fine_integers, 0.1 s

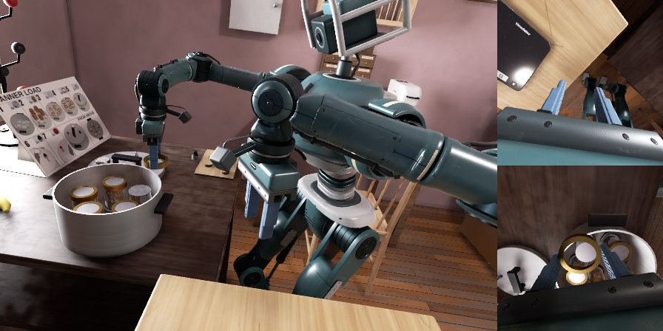R 500 -136 203, -2 0 -100, 25 97 -1, 67. L 396 298 286, 0 0 -100, 0 -100 0, 48. Base. Camera 610 651 588, -41 -80 -44, -91 40 12
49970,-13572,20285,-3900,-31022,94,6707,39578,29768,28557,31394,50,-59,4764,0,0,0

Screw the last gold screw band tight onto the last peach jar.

52512,-13723,19713,2363,-31237,10,5706,39581,29766,28564,31390,51,-60,4764,-3,-2,-1
